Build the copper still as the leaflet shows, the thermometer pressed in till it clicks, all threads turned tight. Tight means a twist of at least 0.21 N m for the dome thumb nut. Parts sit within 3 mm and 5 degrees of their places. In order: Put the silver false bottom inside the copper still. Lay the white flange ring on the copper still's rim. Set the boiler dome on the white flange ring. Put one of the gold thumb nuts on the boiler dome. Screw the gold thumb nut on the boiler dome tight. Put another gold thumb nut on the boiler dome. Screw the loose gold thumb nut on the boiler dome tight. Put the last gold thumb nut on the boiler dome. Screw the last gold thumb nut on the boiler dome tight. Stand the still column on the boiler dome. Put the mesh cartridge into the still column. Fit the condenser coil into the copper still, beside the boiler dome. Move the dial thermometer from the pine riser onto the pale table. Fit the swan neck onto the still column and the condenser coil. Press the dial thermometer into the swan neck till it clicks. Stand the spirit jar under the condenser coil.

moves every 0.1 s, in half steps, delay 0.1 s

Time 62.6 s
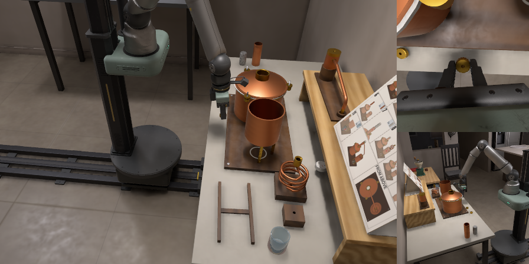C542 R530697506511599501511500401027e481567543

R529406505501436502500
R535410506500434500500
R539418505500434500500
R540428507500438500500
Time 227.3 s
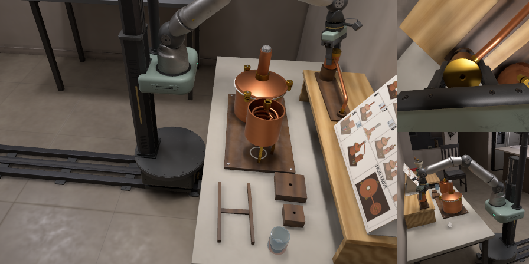C542 R638661544516598485430501428051e539593564

R500478500497500499500
R498476501
R494474499
R489468498
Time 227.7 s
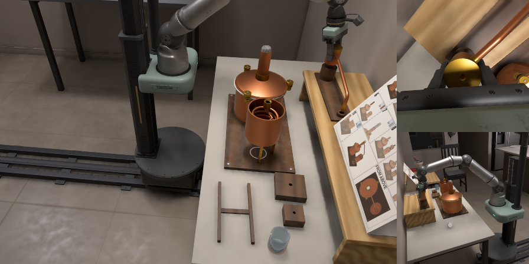C542 R638658544516597485430501428051e539592565

R473454496
R454442492
R431434485
R411434481
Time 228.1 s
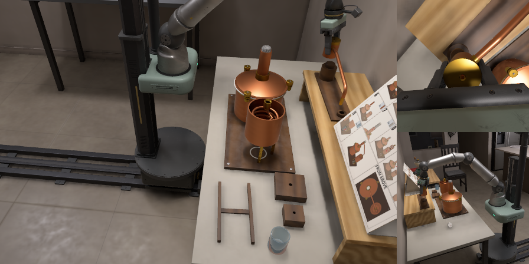C542 R632649543517597485430501428051e533587565

R399438480498502501500
R394446481
R391452480
R389454480
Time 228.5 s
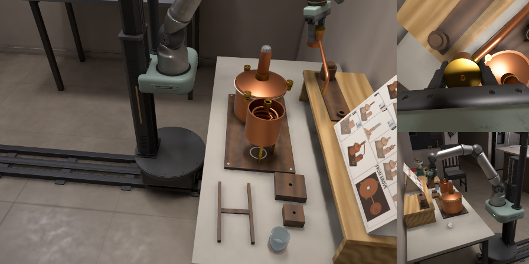C542 R611636539517597485430501429051e514573568

R389460480498502501500
R390466478
R400474479
R413484483
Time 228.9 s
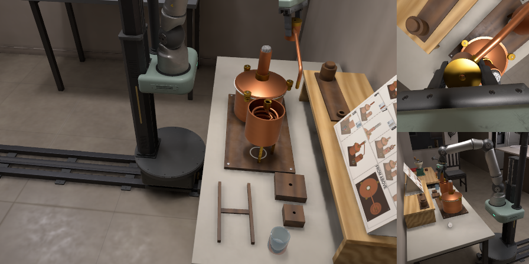C542 R585627534517597485429501430051e490564580

R429500487
R445510488498502501500
R463516491
R476516496
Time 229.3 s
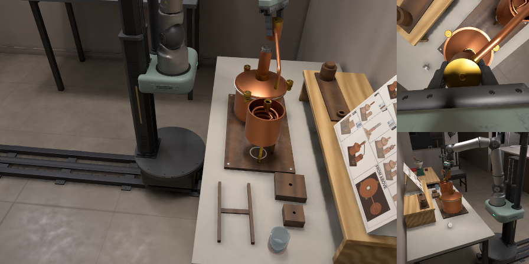C542 R570628531516597484428501430051e483563586

R489510498
hold
hold
hold
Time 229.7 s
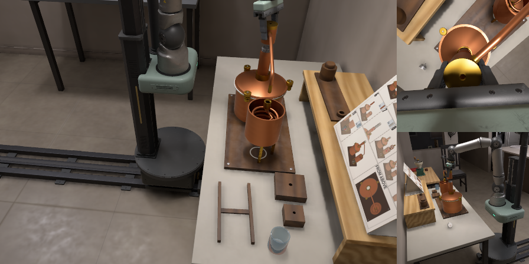C542 R568630530516597484428501430051e482562586

R498510497
R498522494
R498526494497500502500
R501522497
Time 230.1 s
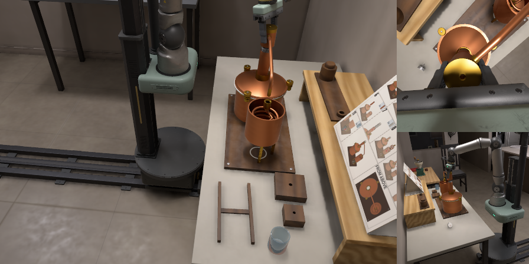C542 R568633530516597484428500430051e482563586

R500518500
R500514500499500498500
R498510501
R498508501
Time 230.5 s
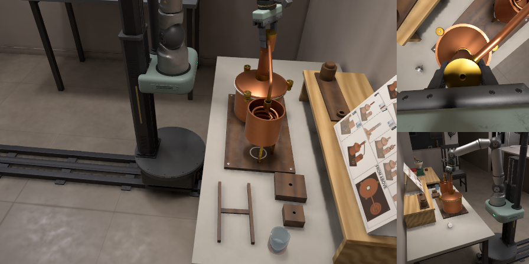C542 R568638530516597484429500430051e483563585

R501502504
R502500506
R501504504
R498512501
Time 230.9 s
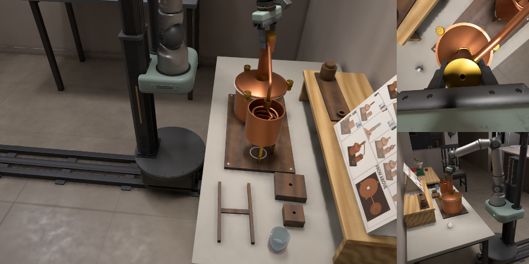C542 R568639530516597484428500430051e483563585

R500516500
R500514500
R500512500
R498510501
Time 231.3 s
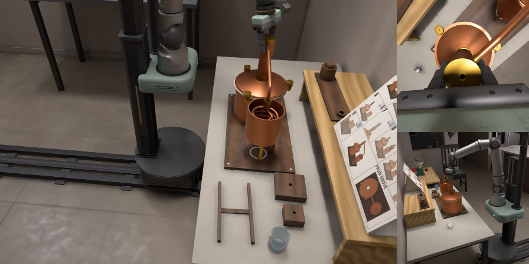C542 R568643530516597484428500430051e484563585

hold
R499500498
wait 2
R500500500498498501500
R500500500498494501500
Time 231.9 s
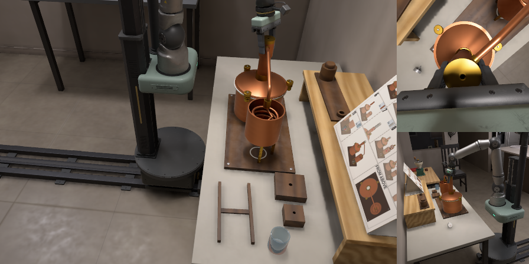C542 R568644530516597484428500430051e484563585

hold
hold
hold
R500500500498502501500
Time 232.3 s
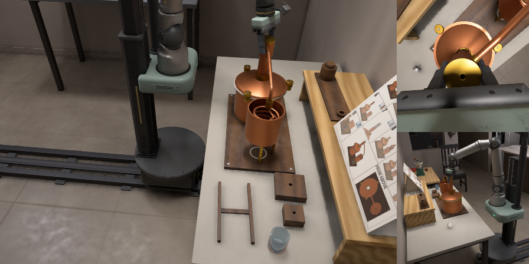C542 R568644530516597484430500428051e484563585

hold
hold
hold
R500498500
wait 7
R500498500498500501518
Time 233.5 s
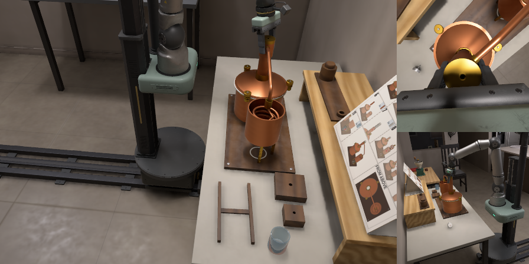C542 R568644531516597484430500429051e484563584

R500500500500500500500
hold
hold
hold
R500490500
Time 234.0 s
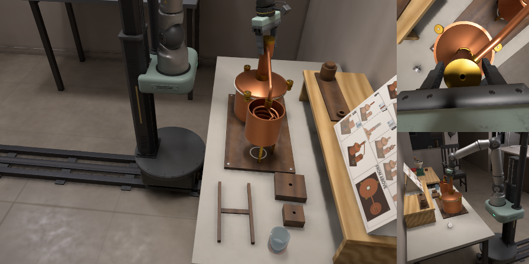C542 R568644530516598484430500429069e484563584

R500472500
R500452500
R500438500
R500436507
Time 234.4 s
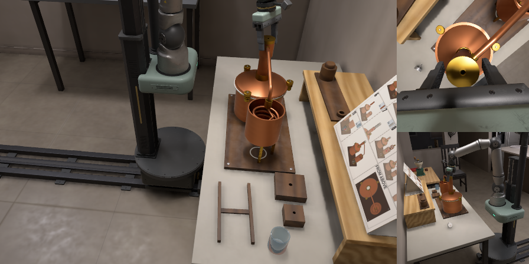C542 R568638530516597484430500429069e483563585

R502440518
R509454535499502498500
R513472553495504496497
R518496572491508494500
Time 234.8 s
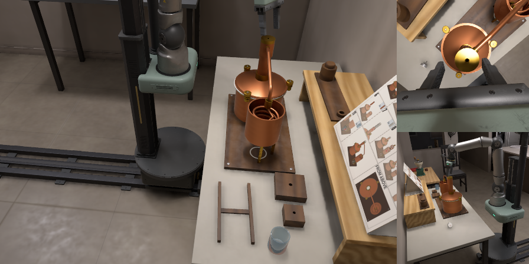C542 R569625535516597484429500429069e481562588

R524520587490514492500
R530544593487516492500
R530562590485518491500
R530576583483520489500
